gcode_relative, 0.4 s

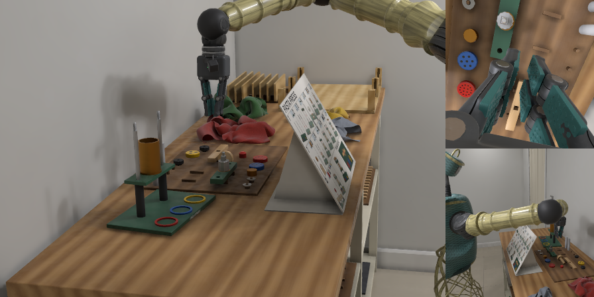R 699 -412 193, 5 9 -100, 87 -50 0, 13. Base. Camera 1097 1525 643, -20 -94 -27, -97 22 -4

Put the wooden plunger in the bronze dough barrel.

G91 G1 X-20.8 Y-34.3 Z-28.4 A13.6 B-7.6 C-0.5 S19.2
